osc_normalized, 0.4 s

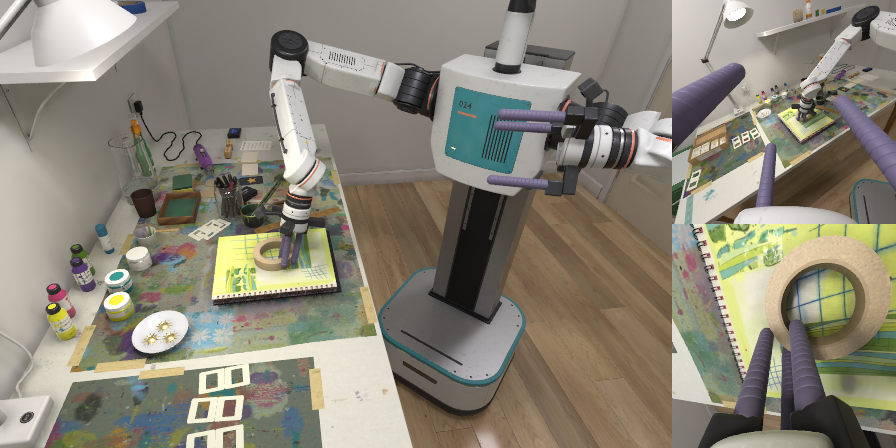R 589 -289 46, 32 -3 -95, -12 -99 0, 24. L 476 135 459, 32 -94 -7, -95 -32 1, 116. Camera 1155 309 750, -64 -49 -59, -61 79 0

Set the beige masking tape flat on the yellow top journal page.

[0.001, -0.001, 0.007, 0.000, 0.000, 0.000, 0.31, 0.000, 0.000, 0.000, 0.000, 0.000, 0.000, -1.00]
